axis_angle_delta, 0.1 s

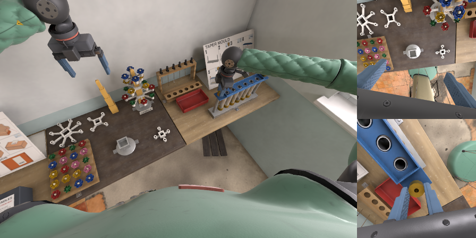R 654 -297 220, -1 0 -100, -100 3 1, 29. L 588 251 469, 0 0 -100, 0 -100 0, 110. Base. Camera 132 -9 841, 52 -6 -85, -12 -99 0

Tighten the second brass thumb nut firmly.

right position: 0.0 0.1 0.0; rotation: 0.13 -0.09 -0.99 1.0; gripper: 0.0
left position: 0.0 0.0 0.0
